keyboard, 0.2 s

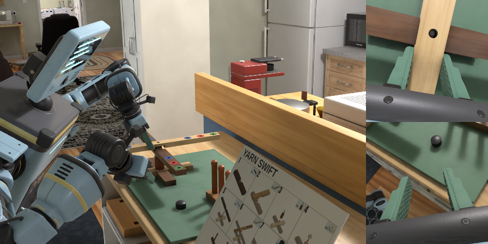R -126 506 1224, 31 65 70, 91 0 -41, 44. L -137 553 1640, 38 92 14, 35 0 -94, 36. Base. Camera 682, -1 28 96, 100 3 0

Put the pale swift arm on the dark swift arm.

L> f5 s1 x36
